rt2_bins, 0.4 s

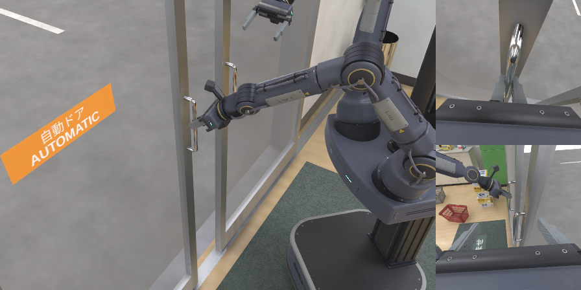R 368 -354 1137, 68 59 -43, 67 -74 4, 110. L 638 -127 967, 61 -48 -63, -62 -78 0, 12. Camera 804 920 1789, -17 -74 -65, -98 22 0

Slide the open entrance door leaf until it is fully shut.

0 128 128 128 128 128 128 0 79 79 128 127 128 119 255
